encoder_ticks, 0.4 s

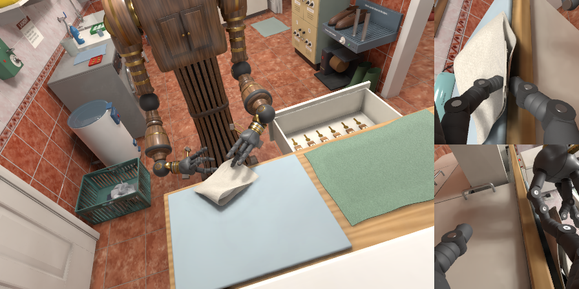R joints 5 6 63 98 -77 -100, 505 -66 151, 27 96 -5, 21 -1 98, 78, tips 0 -49 145, 23 103 129, 0 48 147, -23 103 129. L joints 3 -5 89 60 -59 -48, 588 20 219, 53 -78 -33, -53 0 -85, 2, tips 0 10 145, 23 -90 139, 0 -10 148, -23 -90 139. Torso joints 825. Camera 1169 -10 934, -70 -1 -71, 22 95 -23
2110,2112,2768,3164,1174,915,78,0,-49,145,23,103,129,0,48,147,-23,103,129,2084,1989,3066,2733,1379,1499,2,0,10,145,23,-90,139,0,-10,148,-23,-90,139,825

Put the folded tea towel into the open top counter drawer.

2110,2112,2767,3164,1174,915,79,0,-48,145,23,102,130,0,48,147,-23,103,129,2094,1989,3081,2709,1358,1546,0,0,-6,137,23,-89,140,0,19,134,-23,-80,145,825
